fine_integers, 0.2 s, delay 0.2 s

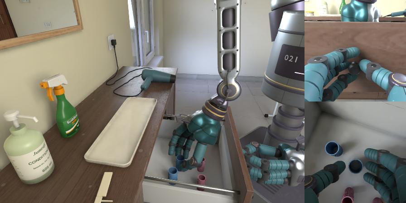R 727 -85 59, 40 -20 -90, -43 -90 1, 52, tips 0 -41 232, 37 35 234, 0 40 235, -37 35 234. L 561 73 95, 71 -70 -5, -71 -71 1, 24, tips 0 25 231, 37 -2 230, 0 -27 235, -37 -5 234. Camera 1123 348 645, -46 -76 -47, -85 53 -4
72748,-8497,5927,28847,-6474,6750,5202,0,-4060,23191,3685,3524,23388,0,3973,23472,-3685,3523,23396,56060,7277,9483,18117,-7426,17191,2376,0,2525,23115,3685,-179,23020,0,-2680,23463,-3685,-471,23392

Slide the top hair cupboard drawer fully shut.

72784,-8526,6510,28847,-6476,6757,5274,0,-4221,23175,3685,3838,23475,0,3877,23445,-3685,3837,23483,55961,7620,9600,18123,-7442,17217,881,0,646,22338,3685,-141,23000,0,-695,22679,-3685,-62,23200
